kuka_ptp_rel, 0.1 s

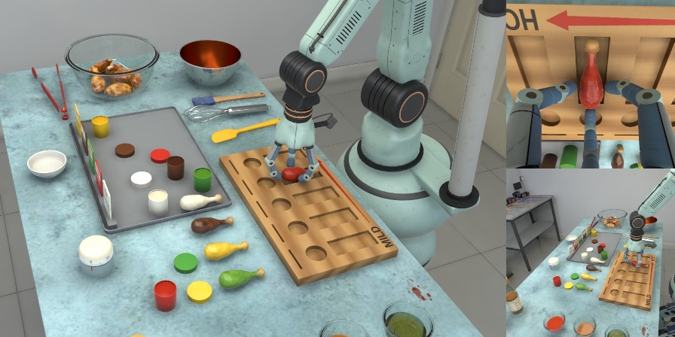R joints -10 -9 140 -3 40 -49, 251 46 40, 0 0 -100, 49 87 0, 46, tips 0 -31 146, 27 16 146, -27 15 146. Torso joints 216. Base. Camera 822 978 871, -36 -71 -61, -91 41 7

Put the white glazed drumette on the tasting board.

PTP_REL {A1 -0.08, A2 -0.85, A3 -1.27, A4 0.09, A5 2.11, A6 -0.05}
GRIP(46.2)
